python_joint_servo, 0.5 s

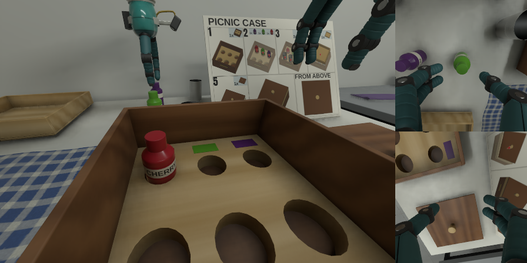R joints 106 74 -69 116 103 -92 66, 441 -198 979, 0 0 -100, 100 1 0, 73, tips 0 -46 146, 12 45 147, -12 45 146. L joints 105 45 -72 73 -88 92 -118, 591 121 925, 0 1 -100, -98 -20 0, 61, tips 0 40 145, 12 -38 147, -12 -39 147. Torso joints 427. Base. Head 0 30. Camera 193 0 986, 87 0 -50, 0 -100 0
right.servo_j([1.844, 1.292, -1.204, 2.019, 1.792, -1.603, 1.151])
right.gripper.move(0.073)
right.move_thumb(0.000, -0.046, 0.146)
right.move_index(0.012, 0.045, 0.147)
right.move_middle(-0.012, 0.045, 0.146)
left.servo_j([1.839, 0.787, -1.252, 1.268, -1.540, 1.612, -2.062])
left.gripper.move(0.061)
left.move_thumb(0.000, 0.040, 0.145)
left.move_index(0.012, -0.038, 0.147)
left.move_middle(-0.012, -0.039, 0.147)
torso.move(0.427)
base.move(0.000, 0.000, 0.000)
head.move(0.000, 0.523)

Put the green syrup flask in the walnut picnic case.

right.servo_j([1.845, 1.289, -1.205, 2.014, 1.787, -1.602, 1.150])
right.gripper.move(0.074)
left.servo_j([1.805, 0.797, -1.258, 1.296, -1.558, 1.577, -2.053])
left.gripper.move(0.052)
left.move_thumb(0.000, 0.035, 0.145)
left.move_index(0.012, -0.033, 0.147)
left.move_middle(-0.012, -0.034, 0.147)
